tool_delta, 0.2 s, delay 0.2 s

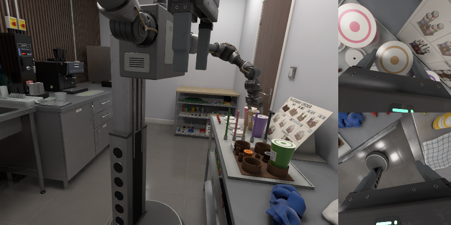R 40 3 321, 0 100 0, -40 0 -92, 110. L 623 320 1247, 34 93 14, 36 1 -93, 90. Base. Camera 463, 1 27 96, 100 -5 0

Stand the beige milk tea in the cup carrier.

R499500500500500500500 L533503411500500500492 B500500500
